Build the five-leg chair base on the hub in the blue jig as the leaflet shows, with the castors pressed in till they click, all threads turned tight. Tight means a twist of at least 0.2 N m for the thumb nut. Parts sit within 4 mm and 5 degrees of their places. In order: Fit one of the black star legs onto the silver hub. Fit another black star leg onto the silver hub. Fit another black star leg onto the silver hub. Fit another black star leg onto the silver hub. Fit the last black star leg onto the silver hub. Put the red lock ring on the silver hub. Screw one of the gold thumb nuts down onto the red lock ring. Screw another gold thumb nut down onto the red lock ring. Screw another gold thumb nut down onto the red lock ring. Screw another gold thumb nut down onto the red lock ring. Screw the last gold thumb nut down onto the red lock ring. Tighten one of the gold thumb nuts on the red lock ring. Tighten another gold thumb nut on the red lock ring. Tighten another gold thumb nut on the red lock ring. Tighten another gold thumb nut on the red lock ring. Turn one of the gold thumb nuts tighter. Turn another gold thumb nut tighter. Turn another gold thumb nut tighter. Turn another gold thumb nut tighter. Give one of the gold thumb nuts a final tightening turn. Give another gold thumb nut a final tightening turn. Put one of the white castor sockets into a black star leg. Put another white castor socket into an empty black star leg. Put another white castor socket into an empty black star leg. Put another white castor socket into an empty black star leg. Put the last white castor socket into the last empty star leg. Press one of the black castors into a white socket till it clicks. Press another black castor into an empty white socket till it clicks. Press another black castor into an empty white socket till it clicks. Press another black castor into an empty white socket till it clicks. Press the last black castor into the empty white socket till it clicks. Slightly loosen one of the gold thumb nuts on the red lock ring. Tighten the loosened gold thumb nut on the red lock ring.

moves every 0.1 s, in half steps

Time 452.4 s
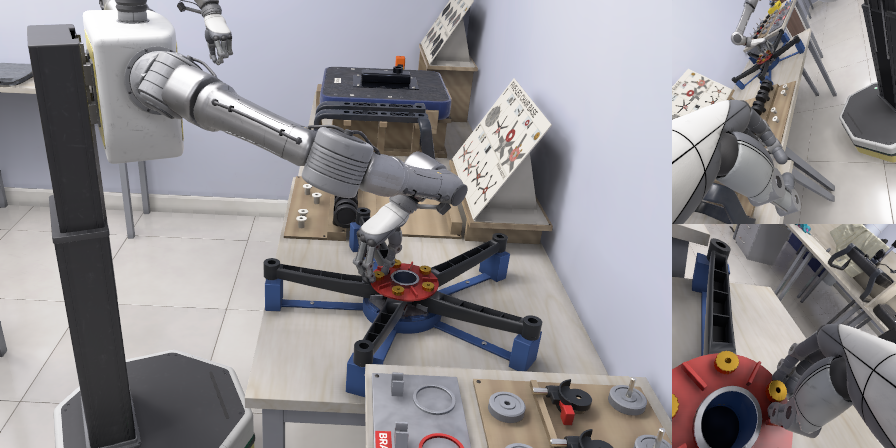C527 R531680557500600499415499448023t516534633i527574635m507571635r489547560e505600513 L411625779500600500447500585004t517464622i519434624m507453580r489457571e335551752

Rt499495500
hold
Rt499494500
Rt499494501i499501500m499501500r500496511
Rt499495502i499498501
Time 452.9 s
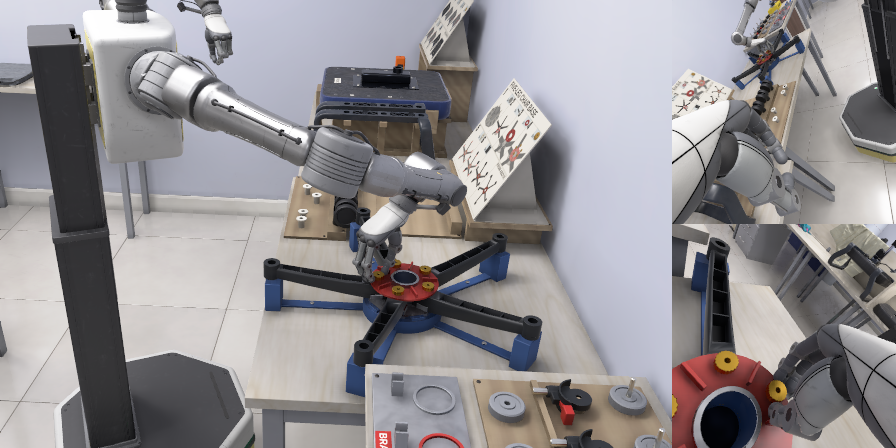C527 R530680557500600499414500448023t516533632i526575635m507571635r489546562e504600512 L411625779500600500447500585004t517464622i519434624m507453580r489457571e335551752

R500500500t499501501i499499500m500498499
R501500494t500509498i499495499m500494498r500501499
R501500489t501515496i499491498m500492497r500500497
R500500488t500510497i499494499m500494498r500500497
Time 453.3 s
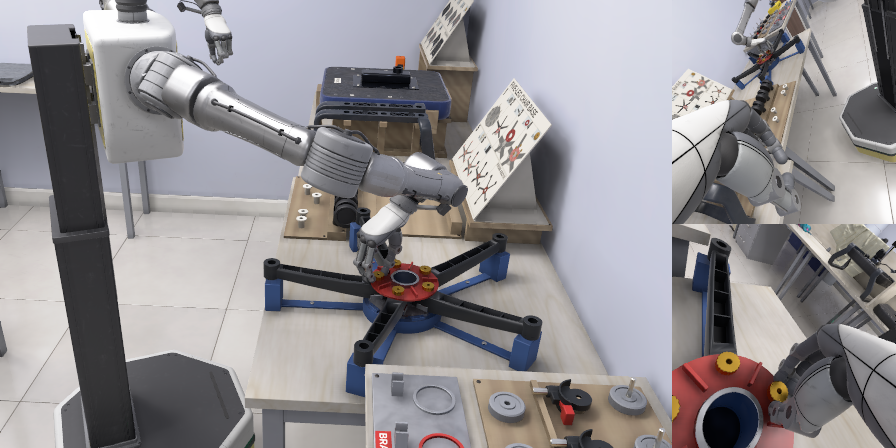C527 R531680556500600500415500448018t516535633i525572635m507567634r489544568e504599512 L411625779500600500447500585004t517464622i519434624m507453580r489457571e335551752

Rt499501500i500499500m500499501r500500497
Rt499495501i500503501m500502502r500500497
Rr500501498
Rt499499500i500501500r500501501
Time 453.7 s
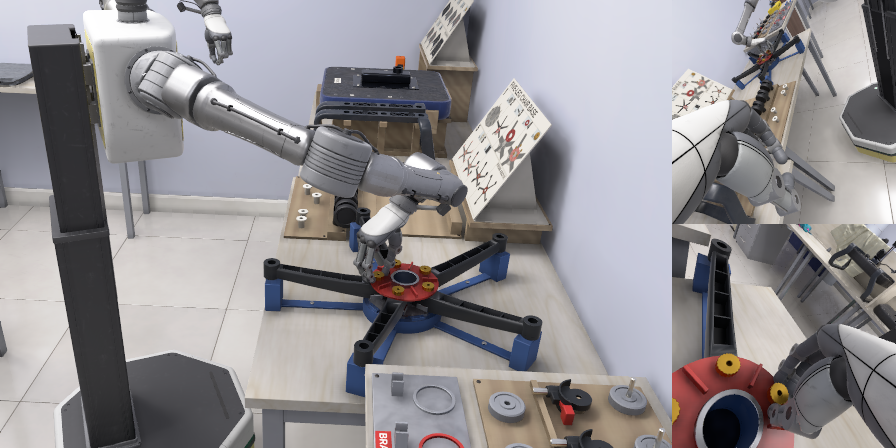C527 R531680556500600500415500448021t516532634i525573635m507568635r489543565e504599512 L411625779500600500447500585004t517464622i519434624m507453580r489457571e335551752

R501500494t501509498i500497499m500497499
R500498491t501517495i499493498m500492496r500501500
Rt502522493i499490497m500489495r500501497
Rt502520493
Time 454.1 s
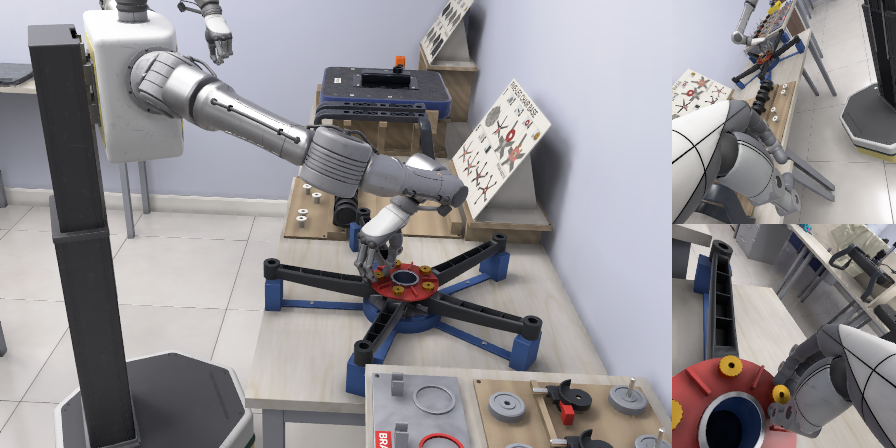C527 R531680555500600500415500448018t516534633i525568634m507568635r489545565e504599511 L411625779500600500447500585004t517464622i519434624m507453580r489457571e335551752

R498498495t502521493i499494498m499488495r500501497
Rt501521493i499494499r500501497
Rt501521493
R498498495500502500500t501521493
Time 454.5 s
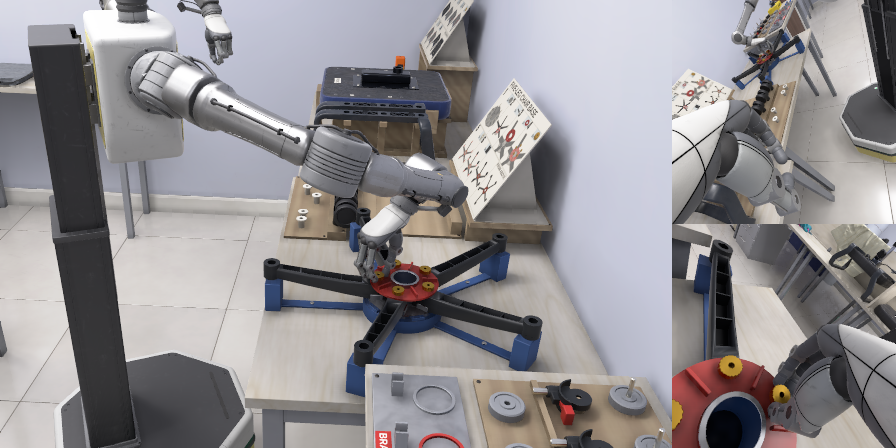C527 R531680555500600500415500448017t516534633i525567634m506567635r489546561e504599511 L411625779500600500447500585004t517464622i519434624m507453580r489457571e335551752

R498498495500516500500t501521493r500500499
R498498495500530500500t501521493
R498498495500536500500t501521493m500489496
R498500495500536500500t501521493
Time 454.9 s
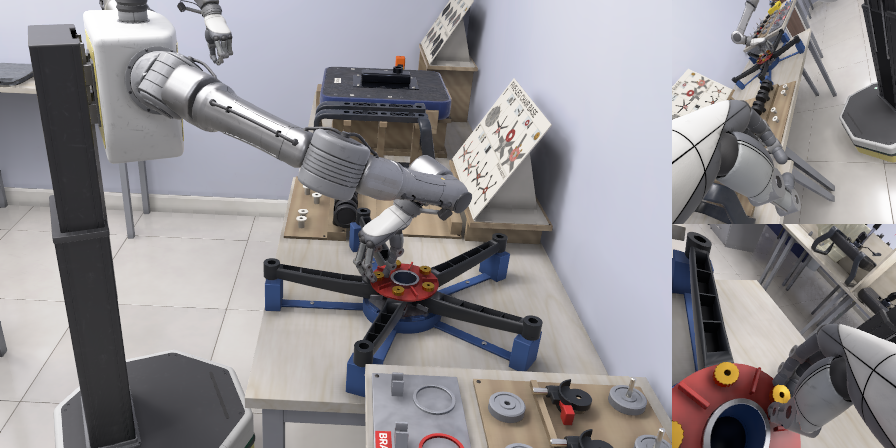C527 R531680555500600500407500464017t516534633i525567634m506567635r489546560e503600510 L411625779500600500447500585004t517464622i519434624m507453580r489457571e335551752

R498500495500536500500t501521493
R498498495501538498500t501521493
R498500495501538498500t501521493
R497500496500538500500t501521493m500488495
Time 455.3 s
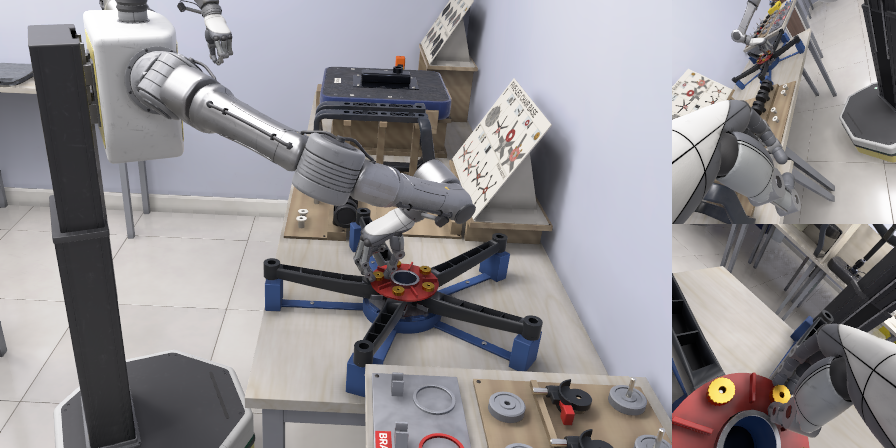C527 R531680555500600500401500490017t516534633i525568634m506568635r489546560e500601507 L411625779500600500447500585004t517464622i519434624m507453580r489457571e335551752

R498498495500538500500t501520493
R498500495500536500500t501521493
R497500496500536500500t500520493
R497498496500538500500t500520493
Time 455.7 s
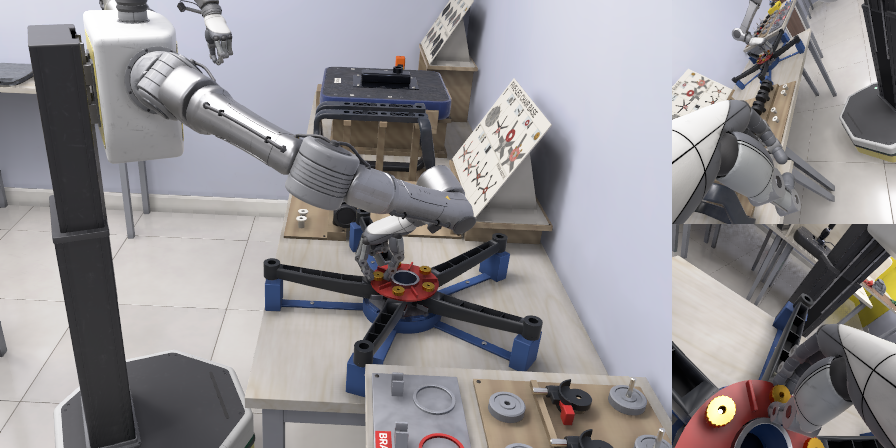C527 R531680555500600499401500517017t516534634i525567634m507568635r489546560e498601504 L411625779500600500447500585004t517464622i519434624m507453580r489457571e335551752

R497500496501538498500t500521493
R497500496501538498500t500521493
R497498496500538500500t500521493
R497500496502536501500t500520493
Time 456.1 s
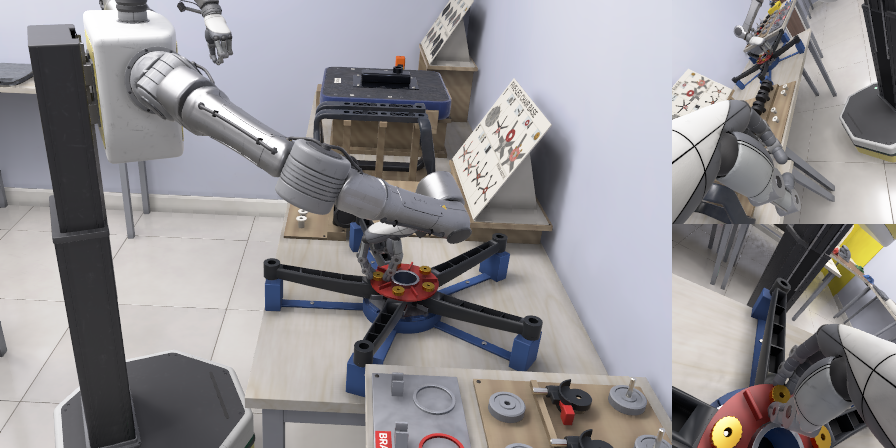C527 R531680555500600499410500543017t516534634i525567634m507568635r489546560e494601499 L411625779500600500447500585004t517464622i519434624m507453580r489457571e335551752

R497500496502536501500t500521493
R497498496500534500500t500520493
R497498496500522500500t500520493
Rt500520493
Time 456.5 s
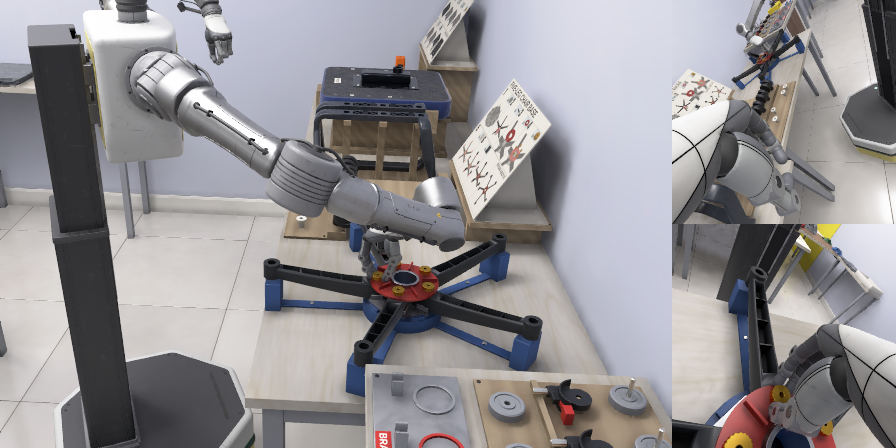C527 R531680555499600500421500562017t516534634i525567634m507568635r489546560e491601496 L411625779500600500447500585004t517464622i519434624m507453580r489457571e335551752

R497498496501502498500t500520493
Rt500520493
Rt500520493
R497500496500504500500t500525491i499492497m499486494
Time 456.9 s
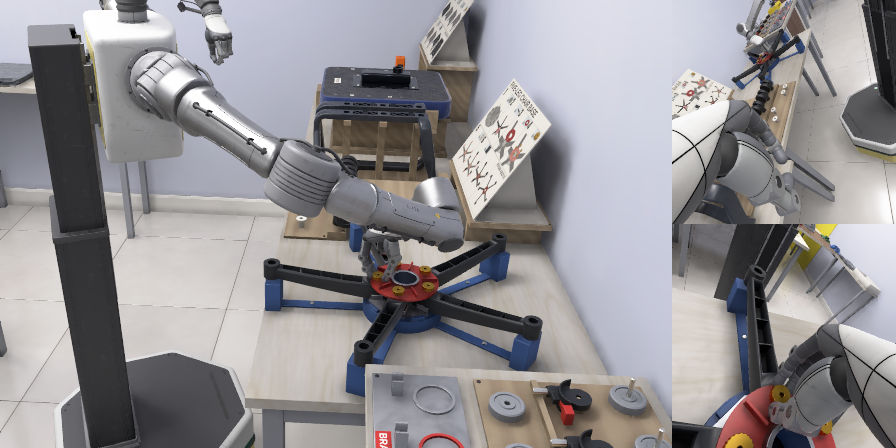C527 R531680555500600500422500562017t516534634i525568634m507568635r489546560e490600495 L411625779500600500447500585004t517464622i519434624m507453580r489457571e335551752

R497500496500514500500t502534485i499487495m499482491
R497498496500524500500t502535484i498486495m499481491
R496498498500528500500t502536483i498485494m500479490
R496498498500528500500t502536483
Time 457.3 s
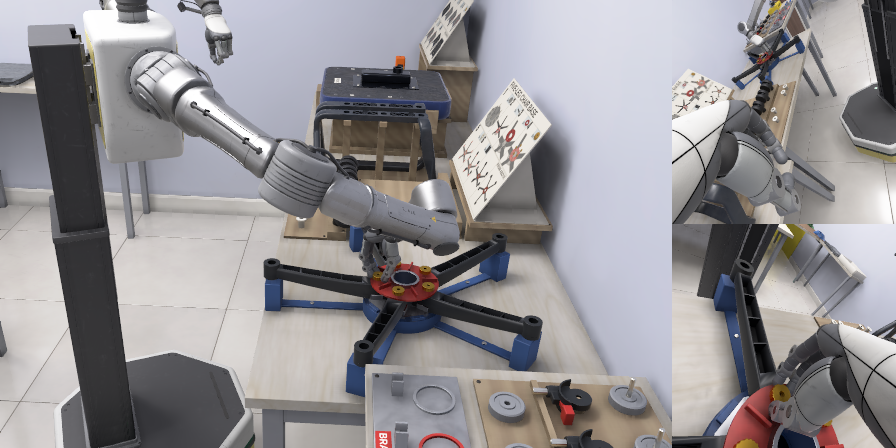C527 R531680554500600500432500573015t516535633i525567634m506567635r489546560e488599493 L411625779500600500447500585004t517464622i519434624m507453580r489457571e335551752

R496498498500520500500t502536483
Rt502536483i497485495
Rt502536483
Rt502536483
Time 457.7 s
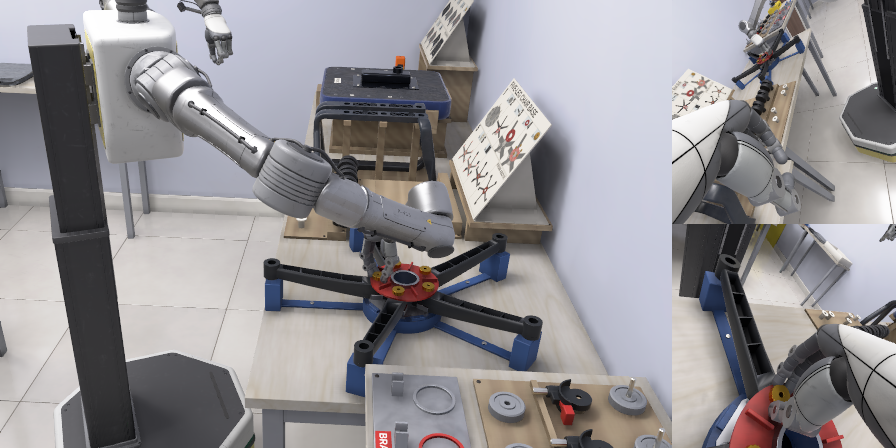C527 R531680555500600500438500579016t516535634i525566634m508568635r489546560e486599491 L411625779500600500447500585004t517464622i519434624m507453580r489457571e335551752

R497498496500502500500t502536483
R497498496500512500500t502537483
R497500496500524500500t503536483
R497500496500530500500t503537483
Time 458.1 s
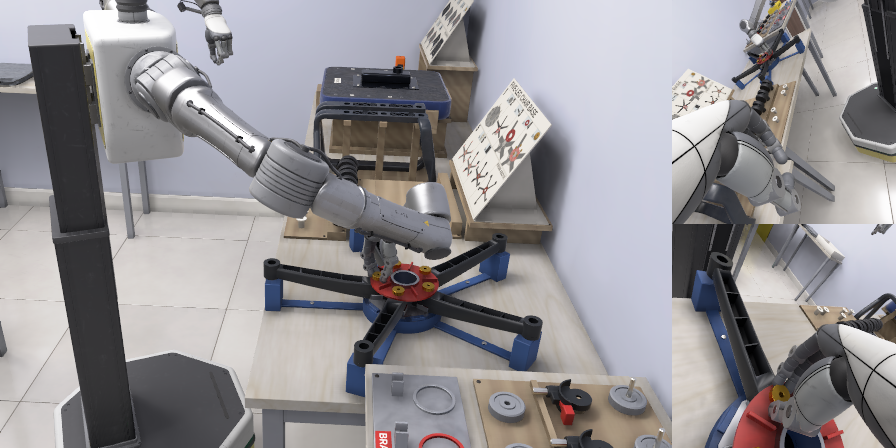C527 R531680555500600500445500584016t516535634i525566634m509568635r489546560e485598490 L411625779500600500447500585004t517464622i519434624m507453580r489457571e335551752

R497498496500530500500t503536483
R499498497500518500500t503537483
Rt503537483
R499500497500502500500t503536483
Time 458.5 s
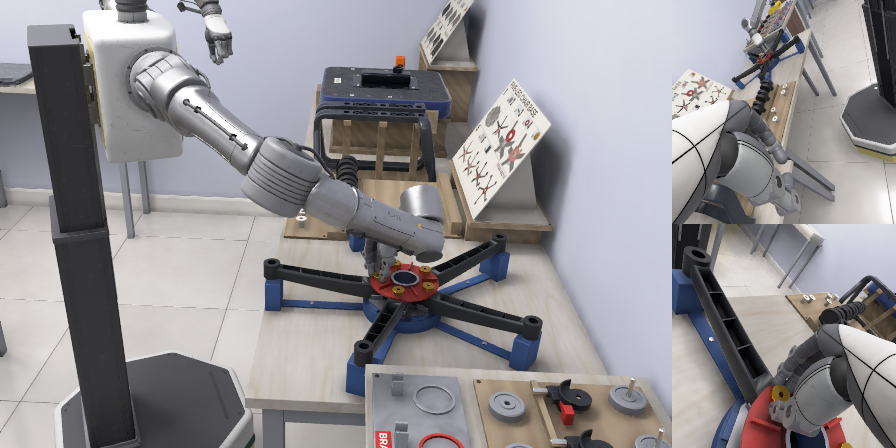C527 R531680555500600500457500590016t516535634i525566634m509568635r489546560e482597488 L411625779500600500447500585004t517464622i519434624m507453580r489457571e335551752

Rt503536483
R499498497500504500500t503536483
R499500497500514500500t503536483
R499500497500524500500t503536483e490484490
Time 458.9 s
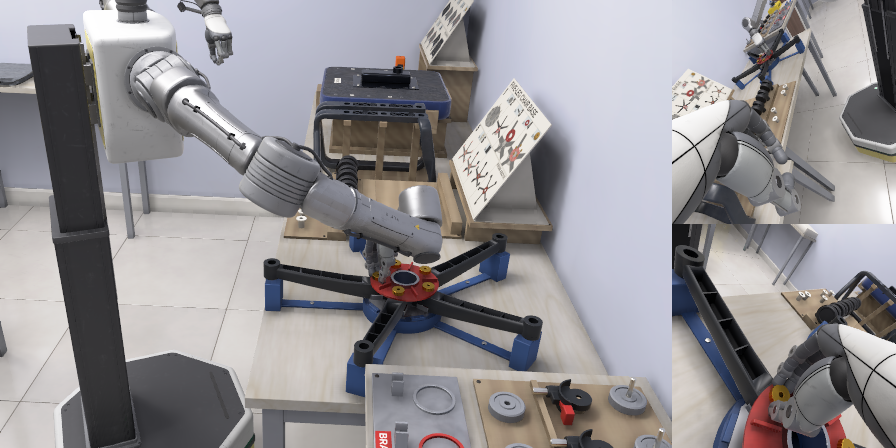C527 R531680555499600500463500593016t516535634i525566634m509568635r489546560e482596487 L411625779500600500447500585004t517464622i519434624m507453580r489457571e335551752

R497500496498530499500t503536483
R497498496498530499500t503536483
R499500497500518500500t503536483
Rt503537483
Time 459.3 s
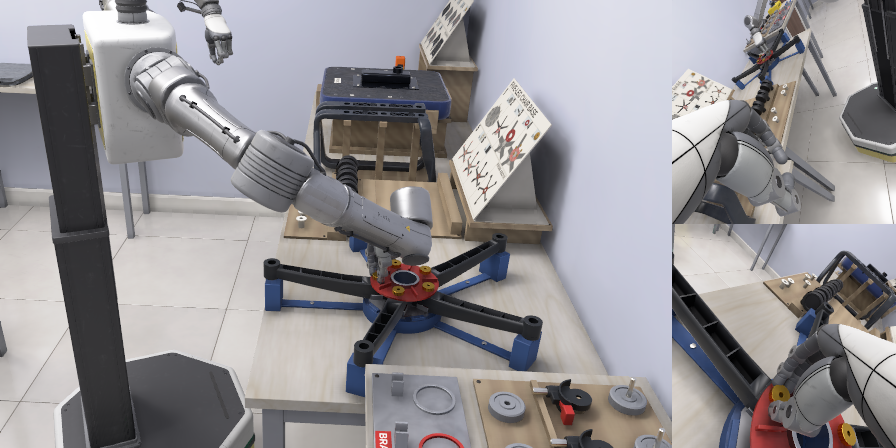C527 R531680555499600500478500598016t516535634i525566634m509568635r489546560e479593485 L411625779500600500447500585004t517464622i519434624m507453580r489457571e335551752

Rt503537483
R499500497500502500500t503536483m497478490
R499500497500504500500t503536483
R499500497500514500500t503536483
R497500496500526500500t503536483
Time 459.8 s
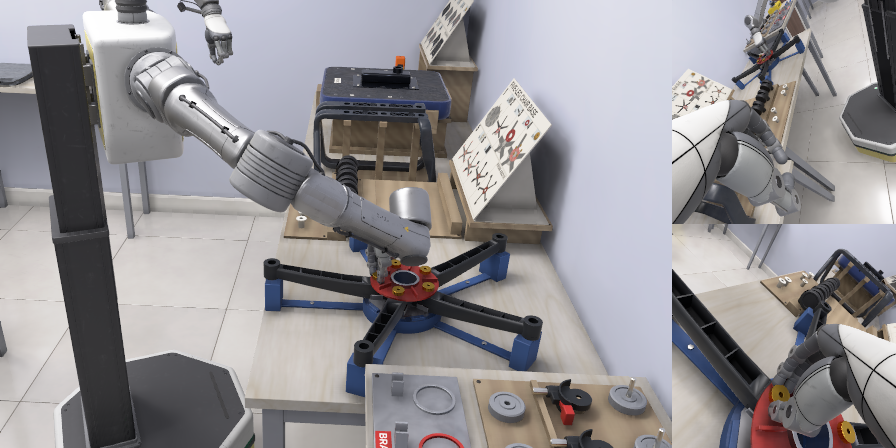C527 R531680554499600500482500598016t516535634i525566634m509568635r489546560e478593484 L411625779500600500447500585004t517464622i519434624m507453580r489457571e335551752

R497500496500530500500t503536483
R497500496498530499500t503536483
R499500497498520499500t504536483m497478489
Rt504536483
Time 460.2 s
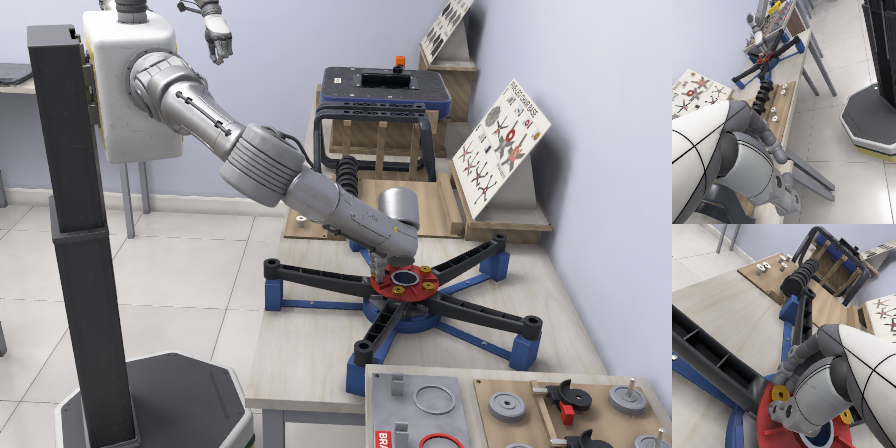C527 R531680555500600500500500600016t516535634i525566634m509568635r489546560e476590482 L411625779500600500447500585004t517464622i519434624m507453580r489457571e335551752

Rt504536483
Rt504536483
R497500496500504500500t504537483i498486495
R497500496500514500500t504536483
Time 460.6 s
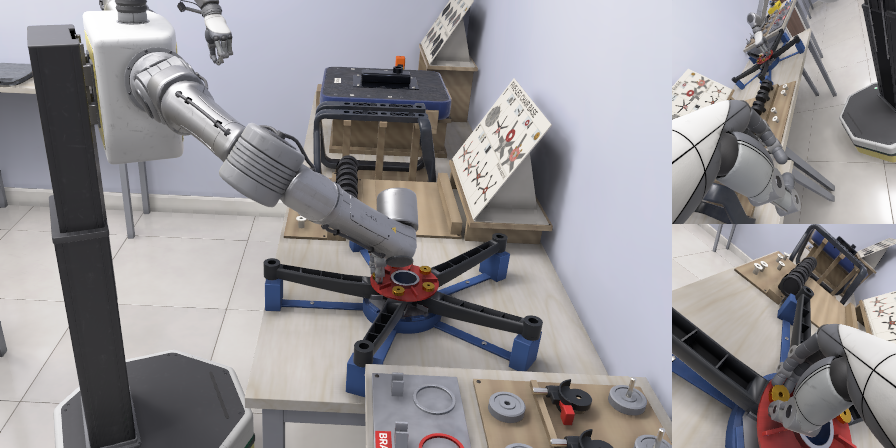C527 R531680555500600500503500600016t516535634i526566634m510568635r489546560e475590482 L411625779500600500447500585004t517464622i519434624m507453580r489457571e335551752

R497500496500524500500t504536483
R497500496500530500500t504536483m496477489
R497500496500530500500t504536483i496487495
R496500498500520500500t504536483
